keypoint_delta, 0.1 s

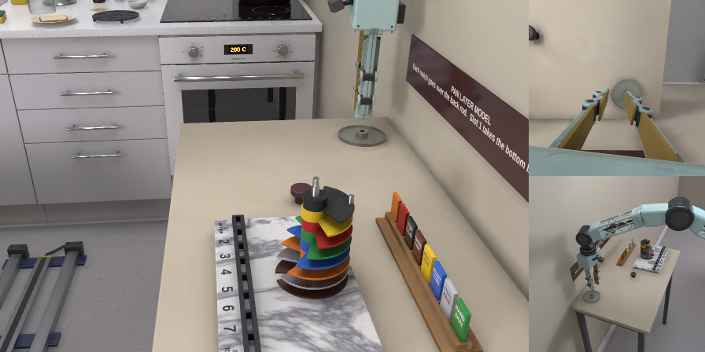R 207 406 1089, -1 100 -1, 5 1 100, 42. Base. Camera 1377, 0 47 88, 100 0 0

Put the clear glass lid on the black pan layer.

R508521528505501504503499504 B500500500
